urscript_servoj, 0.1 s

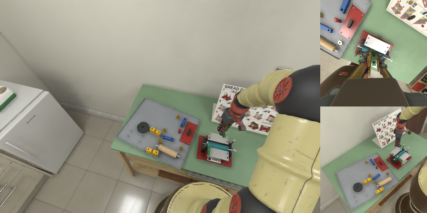R joints 27 1 36 105 1 37 -36, 446 -204 214, 0 1 -100, 15 -99 -1, 13. Torso joints 349. Base. Camera 52 184 974, 62 -4 -79, -6 -100 0
servoj([0.4654, 0.0221, 0.6337, 1.8309, 0.0187, 0.6513, -0.6284])
rq_move(230)
set_torso([0.349])
set_base([0.000, 0.000, 0.0000])

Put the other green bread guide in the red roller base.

servoj([0.5258, -0.0320, 0.6395, 1.8886, -0.0004, 0.6465, -0.4957])
rq_move(255)
set_base([0.000, 0.000, 0.0001])
